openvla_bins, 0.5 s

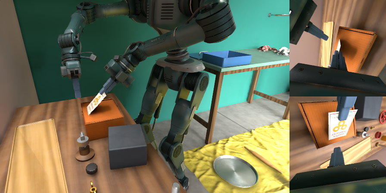R -259 -7 709, 17 99 1, 36 -5 -93, 0. L -162 -17 713, -67 74 7, 66 54 52, 0. Base. Camera 413, 0 -92 -40

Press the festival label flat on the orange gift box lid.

177 155 135 128 132 130 0 142 153 145 128 128 127 7 128 128 128
